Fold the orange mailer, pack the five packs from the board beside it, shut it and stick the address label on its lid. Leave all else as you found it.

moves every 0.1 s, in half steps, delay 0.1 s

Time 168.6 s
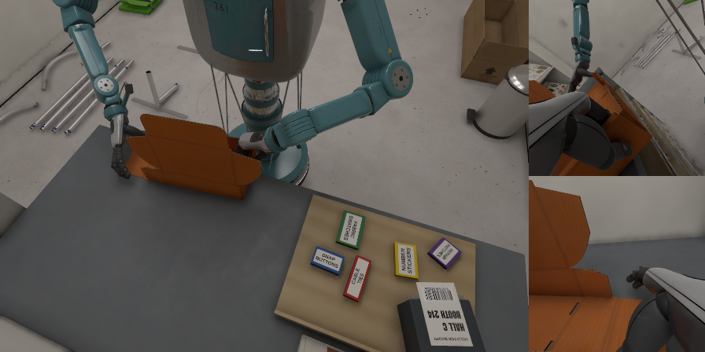C557 R409675383571564472463500407096t515464607i521630607m504631608e361607476 L486672373489599497594510467002t517461623i521443625m503444624e573628401

R528498487500480500500
R532500486500482500500 Lt505465481
R534498488500490500500
R535500490
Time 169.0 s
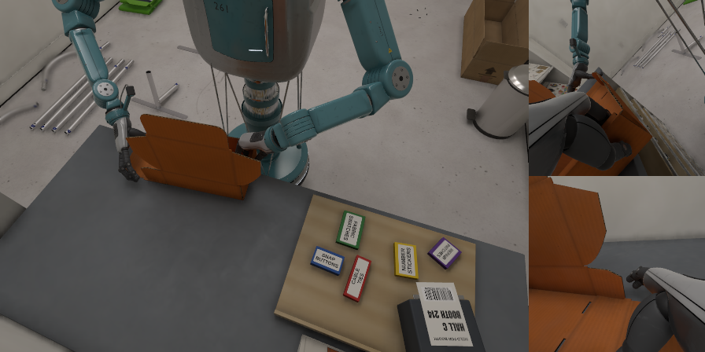C557 R414675381574564480474500403096t515464607i521630607m504631608e363609473 L486672373489599497594510467002t517461623i521443625m503444624e573628401

R535500492500498500500
R521500495
hold
hold
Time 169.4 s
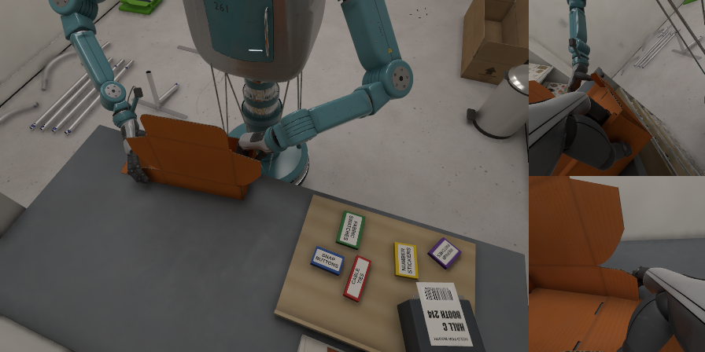C557 R420675379574564481475500403096t515464607i521630607m504631608e364608468 L486672373489599497594510467002t517461623i520443625m503444624e573628401

Rt500500499 Lt504465481i499525487
Rt501500500i500497503m501497503
Ri500491507m501491507
R502500501t500500501i500488510m500488510
Ri500502498m500488509
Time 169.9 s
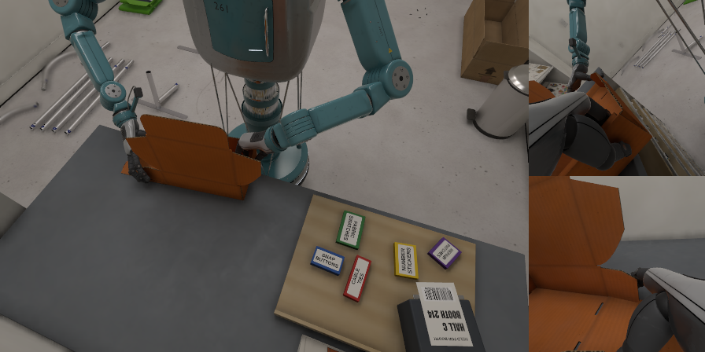C557 R420675379574564481475500403096t515464606i521625611m504625613e364608468 L486672373489599497594510467002t517461623i520443625m503444624e573628401

Rm500488508
R502500501m500487507
R504500499m500491504
Rt501511507i499491506m500499499 Lt503465481
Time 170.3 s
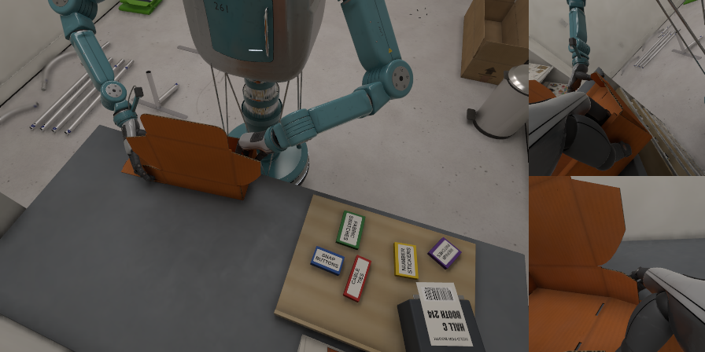C557 R420674379574564481475500403096t515464607i521629608m504611623e363607468 L486672373489599497594510467002t516461623i521443625m503444624e573628401

R502500501t501523513i499482509m500497498
R502500501t501533515i499476510m500491499
Rt500524510i500482506m500488501
R502498500t500518507i500486505m501486503
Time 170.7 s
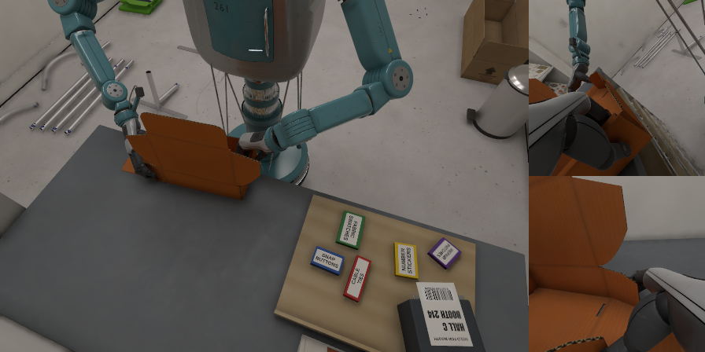C557 R421675380574564481475500403096t515488620i520608618m504606621e363607467 L486672373489599497594510467002t516461623i521443625m503444624e573628401

Rt500514504i500487505m501485504
R502500501t500521501i500482506m501484503
R504500501t500526501i500475508m500477499
Rt500526500i500475504m500479497
